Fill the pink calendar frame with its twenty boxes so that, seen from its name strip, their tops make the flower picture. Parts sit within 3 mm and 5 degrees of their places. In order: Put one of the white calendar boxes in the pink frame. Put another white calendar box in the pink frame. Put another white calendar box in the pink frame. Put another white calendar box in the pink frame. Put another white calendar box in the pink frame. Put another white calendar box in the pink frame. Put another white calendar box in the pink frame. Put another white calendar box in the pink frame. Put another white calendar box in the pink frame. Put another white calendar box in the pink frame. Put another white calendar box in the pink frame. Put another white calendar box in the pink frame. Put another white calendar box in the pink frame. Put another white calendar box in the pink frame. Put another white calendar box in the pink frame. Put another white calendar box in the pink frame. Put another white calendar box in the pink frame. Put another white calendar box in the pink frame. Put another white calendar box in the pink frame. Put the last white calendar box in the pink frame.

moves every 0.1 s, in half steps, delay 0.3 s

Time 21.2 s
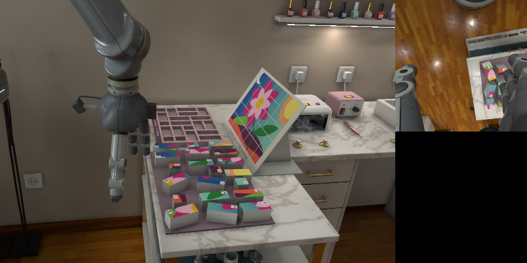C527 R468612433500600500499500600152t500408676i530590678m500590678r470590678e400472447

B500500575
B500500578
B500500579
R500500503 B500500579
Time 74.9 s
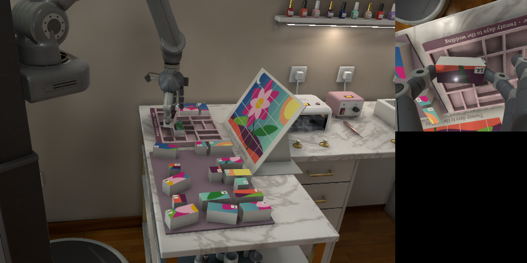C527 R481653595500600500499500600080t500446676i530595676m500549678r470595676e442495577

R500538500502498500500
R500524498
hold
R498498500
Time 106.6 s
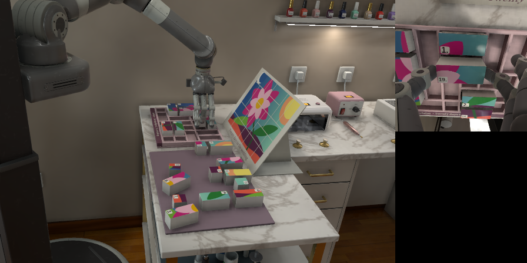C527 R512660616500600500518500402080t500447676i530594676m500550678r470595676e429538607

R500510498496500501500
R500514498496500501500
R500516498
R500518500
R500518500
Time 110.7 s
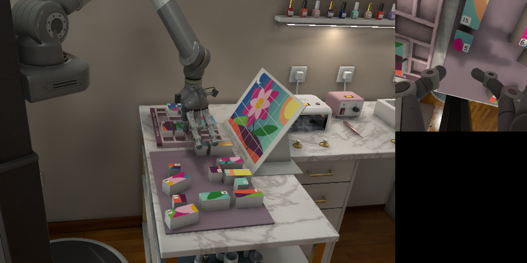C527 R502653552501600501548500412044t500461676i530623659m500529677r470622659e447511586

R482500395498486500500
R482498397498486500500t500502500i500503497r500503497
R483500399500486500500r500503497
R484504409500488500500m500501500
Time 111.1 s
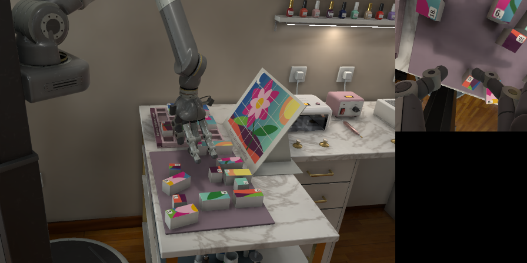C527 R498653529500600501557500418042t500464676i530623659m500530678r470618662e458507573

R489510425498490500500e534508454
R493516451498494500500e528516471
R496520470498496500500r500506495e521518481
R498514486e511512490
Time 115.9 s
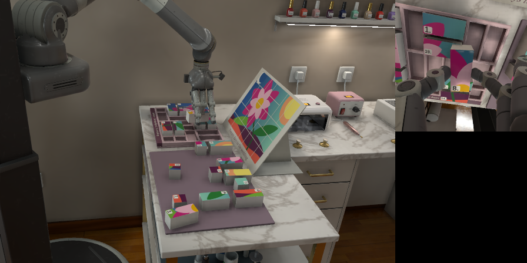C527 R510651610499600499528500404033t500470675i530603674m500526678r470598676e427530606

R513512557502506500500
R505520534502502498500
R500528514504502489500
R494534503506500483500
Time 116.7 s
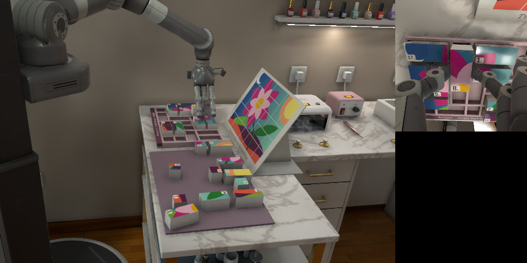C527 R514659634507600501518500402032t500470675i530603674m500526678r470598676e424544610

hold
hold
R500508500500500498500
R498516500
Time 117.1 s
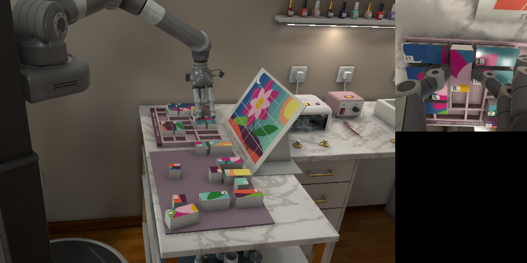C527 R514659634508600502518500402032t500470675i530603674m500526678r470598676e424544610

R496514501500498498500
R498508498500498500500
R502504500497500509500
R508502501496500517500t500507498i500504498m500490497
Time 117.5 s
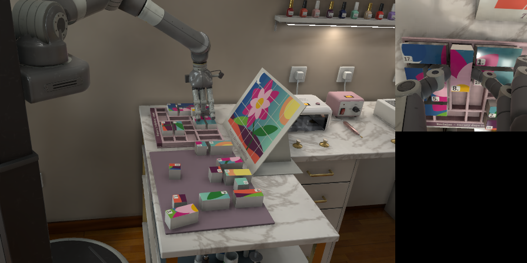C527 R513661634509600502518500402032t500470675i530603674m500526678r470598676e423545610

R508502501498500514500t500502499i500502499m500496499
Rt500499500i500499500m500501500
Rt500498500i500498501m500502500
Rt500497500m500503500
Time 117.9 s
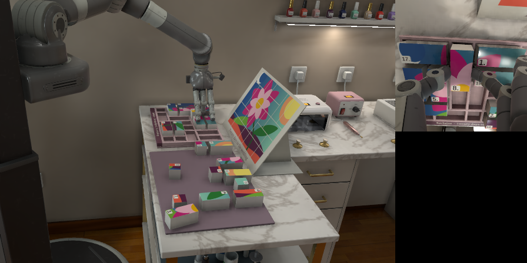C527 R514662634502600500519500402033t500470675i530604673m500526678r470598676e430547608

Rt500497500
Rt500497500i500503498m500502500r500503498
Rt500497500
Rm500502500
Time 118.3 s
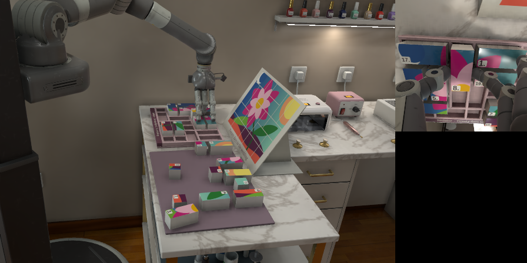C527 R514662634500600500519500402037t500469675i530603673m500529678r470598676e430547608

R500500498m500502500
Rt500498501m500503500r500501500
Rt500499500
Rt500500501
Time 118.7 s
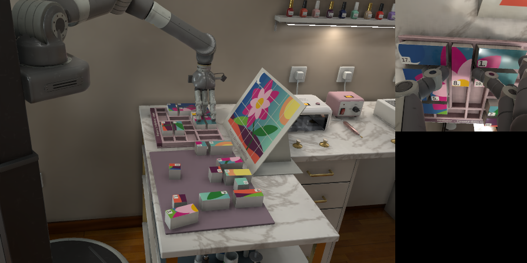C527 R514662634501600500519500402042t500465676i530605672m500530677r470602674e430547608

R500498500t500501500
R500490500
R502478498i500504498m500500501r500504498
R504464487i500511493m500499500r500512492
R508458472i500514490m500499500r500517488
R514468445i500513490r500515489
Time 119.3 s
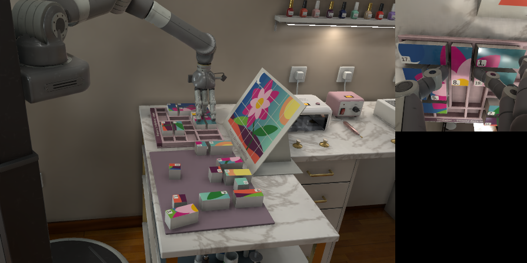C527 R514661634501600500519500402044t500466676i530605672m500533678r470602674e430545608

R520484420i500509492r500512490
R529496395r500507494e524474484
R532498378i500505496r500505496e535474478
R533500372i500503497e542476473
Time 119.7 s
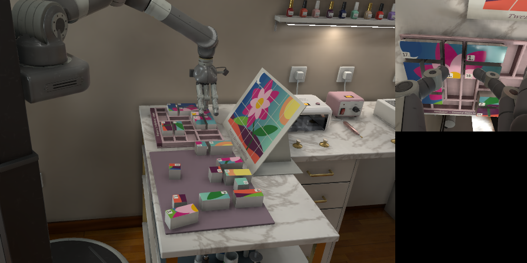C527 R516653625501600500519500402043t500466676i530619662m500532678r470618663e431537606

R533500372e550478468
R533502372i500505496e553484466
R533500374i500503497e553488464
R527504387
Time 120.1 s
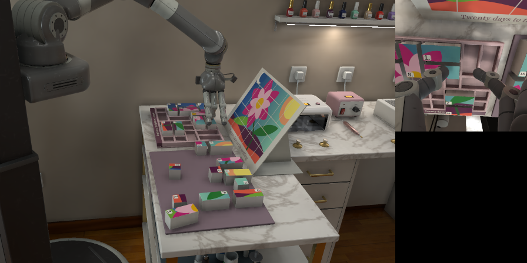C527 R523653598501600500519500402043t500466676i530620661m500532678r470625657e440532600

R523510410i500505496
R517518439i500505496
R510520462
R504514483i500504496
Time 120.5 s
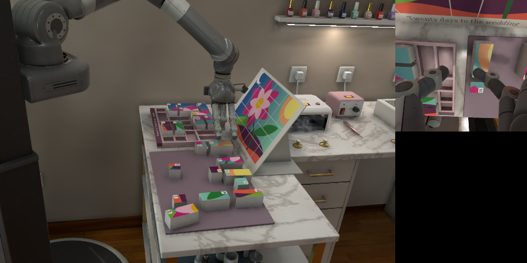C527 R530654570500600501519501402043t500466676i530618663m500532678r470625657e452530592

hold
R500500500
hold
R500502500
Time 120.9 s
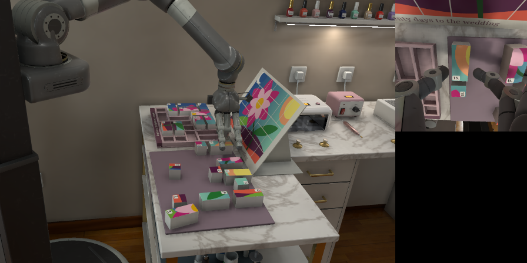C527 R532657565500600500519500402043t500466676i530623658m500532678r470624657e455531590

R500518500
R500534502
R500536502
R500528500
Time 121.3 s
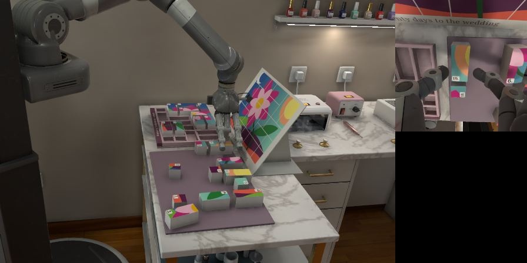C527 R532659565500600500519500402043t500466676i530624657m500532678r470624657e455533590

R500518500
R500510500t500504500m500496500
Rt500505500
R498502500m500495500
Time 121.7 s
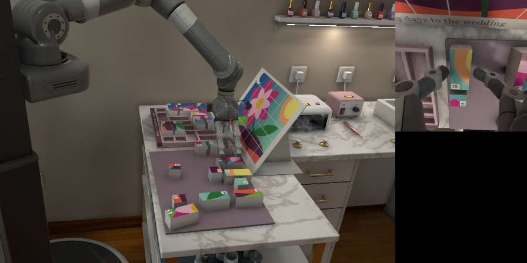C527 R532665565500600500519500402043t500466676i530624657m500532678r470624657e457537590

Rt500501500m500499500
R500500500t500503499i500498502m500494498r500499501
Rt500507498i500493506m500489497r500495504
Rt500509498m500486496r500491508
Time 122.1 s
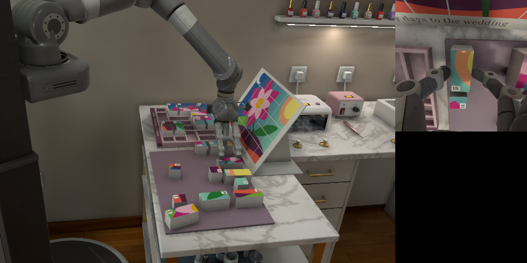C527 R532666565500600500519500402036t500469676i530624657m500528678r470624657e457537590

Ri500492506
R500496500t500510497i500492506m500487496r500492506
R500482500i500492506r500492506
R500464500i500492505r500492506
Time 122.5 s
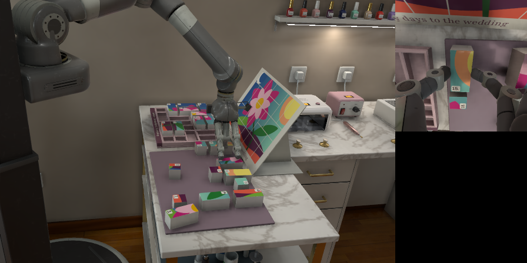C527 R532666565500600500519500402033t500470676i530617663m500527677r470617664e457537590

R500446500i500492505m500486496r500492505
R498440502t500509498i500492505r500496503
R496452511i500492505
R493470521i500492505r500498501e479488511
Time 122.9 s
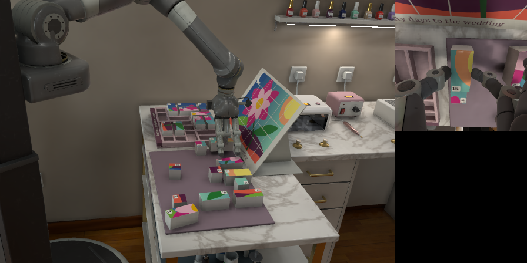C527 R532659565500600500519500402032t500471675i530608669m500527677r470609670e455532590

R487482545i500493503r500500499e473498520
R478492566e464502528
R471498587
R468504596i500498501
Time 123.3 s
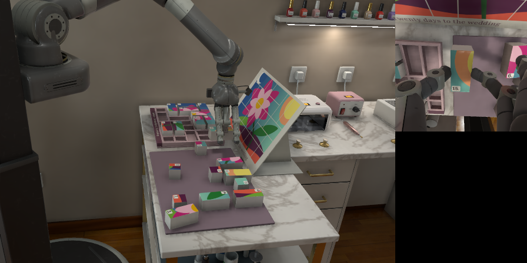C527 R530651571500600500519500402032t500471676i530599675m500527677r470603673e450528592

R471506591
R475508577500502502500
R483514551
R490520530502500498500
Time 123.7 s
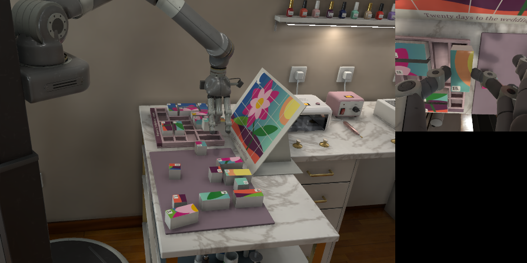C527 R523652593500600500519500402033t500471676i530595676m500527677r470602674e440529599

R492530513502500490500
R492534503504500483500
R494524499502500488500
hold
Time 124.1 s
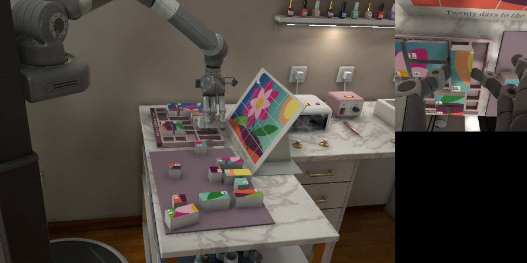C527 R521656598503600500518500402033t500471676i530595676m500527677r470602674e436533603

hold
hold
hold
R500508500502500498500e500506502
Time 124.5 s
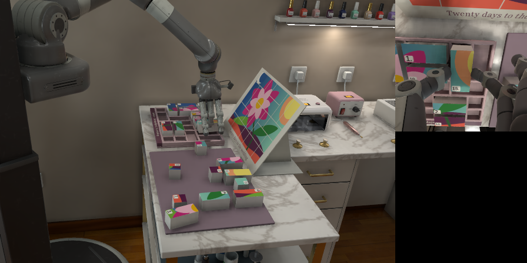C527 R520659598508600501518500402032t500471676i530595676m500527677r470602674e434533604

R500516500e499512504
R496516501
R496508501
R502504500499500508500
R508504501498498516500t500507498m500490497r500505497
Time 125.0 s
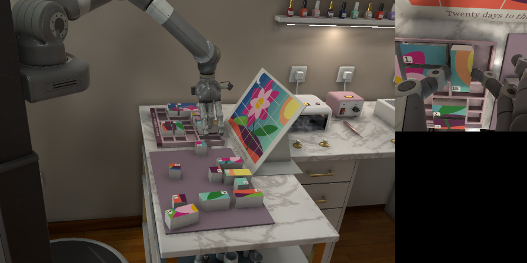C527 R520661598509600502518500402032t500471676i530595676m500527677r470602674e434535604

R508504501498500514500t500502499m500496499r500502499
R502502500t500499500m500501500r500501500
Rt500497500m500502500r500499500
Rt500496500m500503500
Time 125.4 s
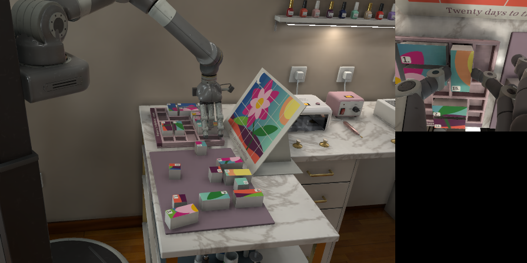C527 R521662599502600501519501402033t500471676i530595676m500527677r470602674e439537602

Rr500498501
Ri500505497r500501500
Rt500497501
Ri500505498r500503499
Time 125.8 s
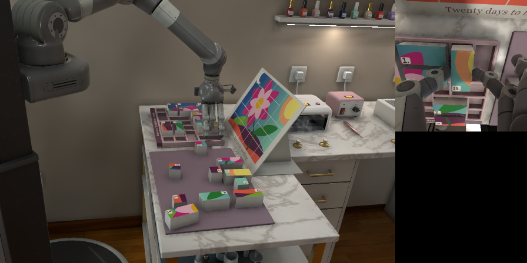C527 R521662599501600501518501402038t500469675i530595676m500530678r470601674e439537602

Rt500497501r500504498
hold
hold
R500490500
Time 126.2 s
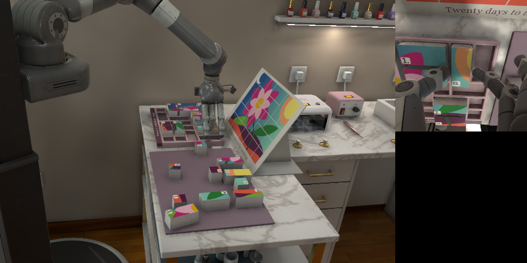C527 R521662599501600501518501402040t500467676i530600674m500531678r470603673e439537602

R500478498498500498500
R496464488498506498500t500499500i500509495r500507495
R490458473500516500500t500501500i500515490m500501500r500512491
R482468448500532502500t500501500i500516490
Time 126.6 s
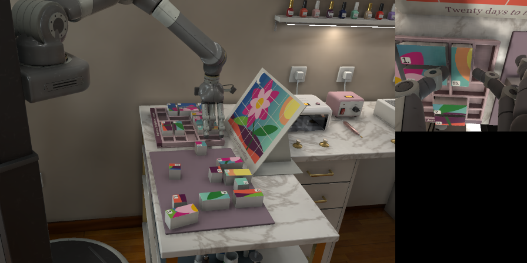C527 R521660599501600500518500402042t500465676i530601674m500531678r470606671e438536602

R470484424500546502500i500514490r500512491
R463494402500560500500i500510492r500508493e488490502
R457498387500570502500i500506495r500506495e490496503
R453500380500574502500i500504496
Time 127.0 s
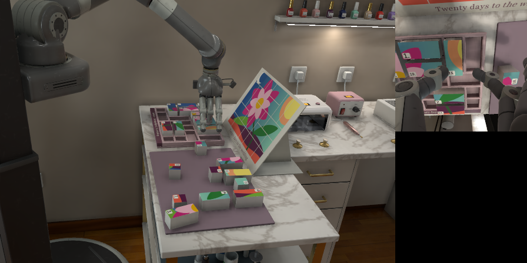C527 R517654590501600500500500400042t500466676i530616664m500532678r470616664e435529602

R455500377498574502500i500504496r500502498
R455500377498574502500
R453502380498572502500
R453502380500572500500i500503497
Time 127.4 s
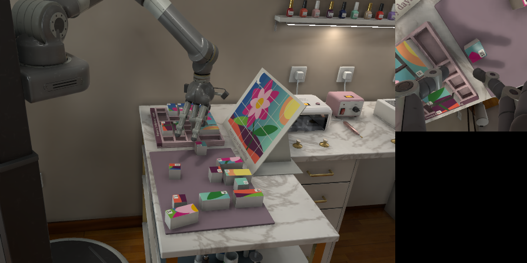C527 R508653565501600501448501414042t500466676i530622660m500532678r470624658e435528602

R456500381500572500500e540514482
R460504395500564502500e544522481
R467510414498552502500i500503497
R479518440498534502500
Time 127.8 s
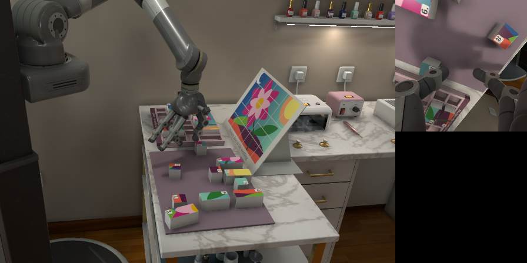C527 R497653538501600501410501456042t500466676i530620661m500532678r470624657e443529598

R486522464498520500500i500503497
R494514485498510500500i500503497
Ri500503497
R500500500i500503497
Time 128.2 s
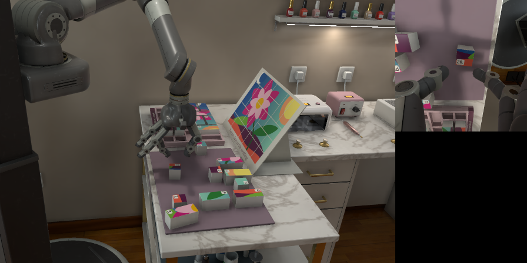C527 R491656522500600500401500489042t500466676i530619662m500532678r470624657e451534594

hold
R500504500
R498520498
R495538497500502500500i500506495
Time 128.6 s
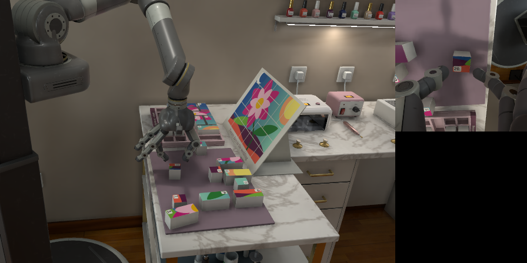C527 R491657521500600500400500492042t500466676i530616665m500532678r470624657e451535594

R497538496
R500530498
R500518500i500505496
R500510500t500505500i500507494m500496500
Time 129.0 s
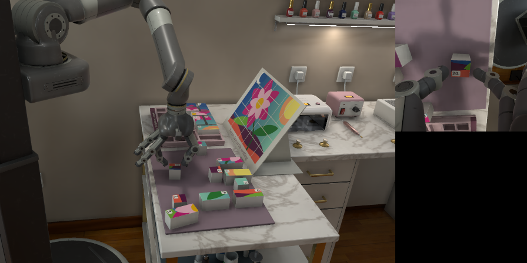C527 R490664520500600500400500493042t500466676i530617664m500532678r470624657e453540594

hold
Rt500505500m500496500
Rt500501500m500499500
Rt500504499i500499501m500494499r500498502
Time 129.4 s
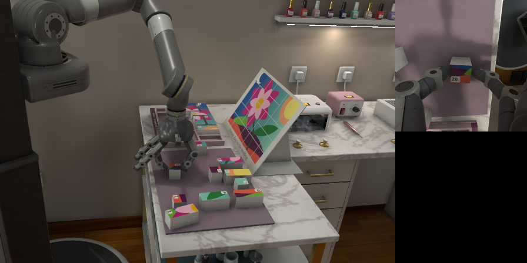C527 R490667520500600500400500493036t500469676i530624658m500529678r470624657e454542594

Rt500507498i500495504m500488497r500494505
Rt500510497i500490508m500485496r500493506
Rm500487496r500492506
R500498500t500511497i500492506m500486496r500492506
R500482500i500492506r500492506
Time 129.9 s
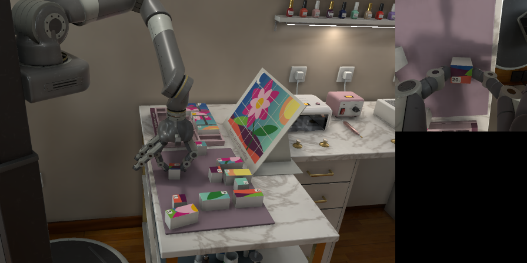C527 R490667520500600500400500493033t500471676i530620661m500527678r470620661e454542594

R500464500i500492505r500492505
R500448500t500510497i500492505r500492505
R498440502i500492505r500492505
R498452512500494500500t500509498i500492505r500492505
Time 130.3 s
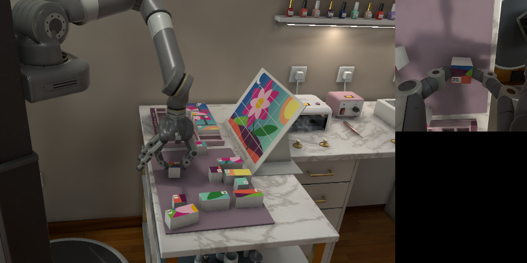C527 R490663520500600500400500493032t500471676i530610669m500527678r470611668e453539594

R494470529500488500500i500493504m500487496r500492505
R490482556500480502500i500496502r500492504e450482528
R486490583500470502500
R482496608500460500500t500508497i500499500m500488496
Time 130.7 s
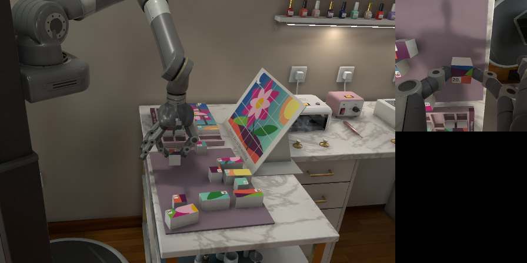C527 R490652523500600500401500489032t500471676i530601674m500527678r470601673e447530595

R478500625500454500500t500508498i500498500r500498501
R478502633500452500500i500498501m500489497
R478502635500450500500i500497501m500488497
R480500633502452500500m500487496r500499500e412492519
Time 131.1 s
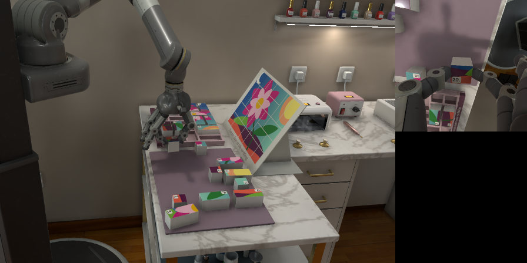C527 R486651546500600500408500461033t500472676i530598675m500527678r470596676e429526604

R478502633502452500500
R477502631502450500500
R477500631502450502500
R479500631500452502500
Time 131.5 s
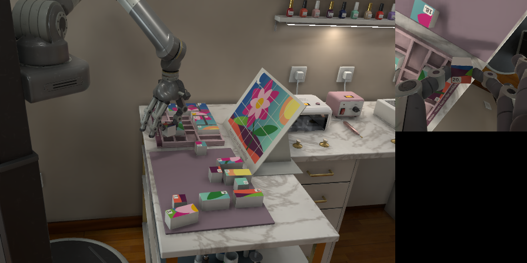C527 R481651575500600500429500429033t500471676i530595676m500527678r470594676e408524609

R478502633500452500500
R478502633502452500500
R478500633502452500500e471516506
R480500633502450500500e477522508
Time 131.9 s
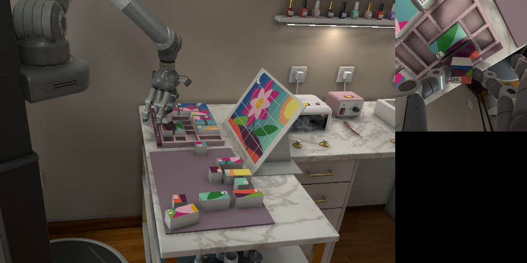C527 R476652605500600499461499408033t500471676i530595676m500527678r470594676e397524610

R479502629502452500500
R481504612502458500500
R484508592502466500500
R490512564502476500500
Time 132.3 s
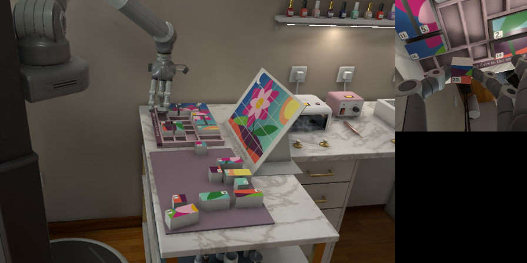C527 R471652637500600499502499400033t500471676i530595676m500527678r470594676e393528611

R496518537502486500500
R498530516
R501538504
R500524500502500500500
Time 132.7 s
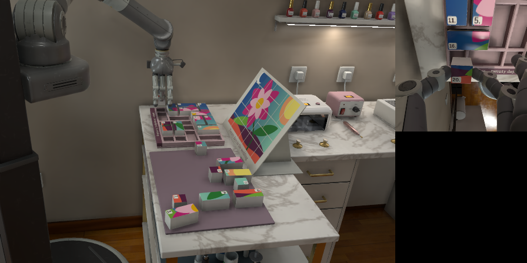C527 R469655649500600499517499402033t500471676i530595676m500527678r470594676e394533612

R500506498
hold
hold
hold
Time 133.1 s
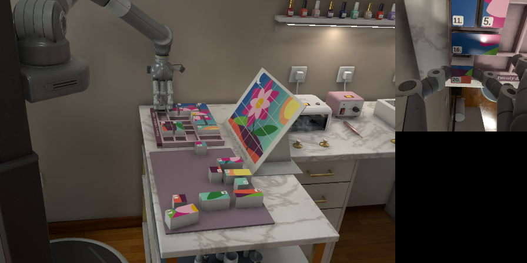C527 R469660650500600500518500402033t500471676i530595676m500527678r470594676e395536613

R502506502500498500500
R503510504
R502514502
R500516500
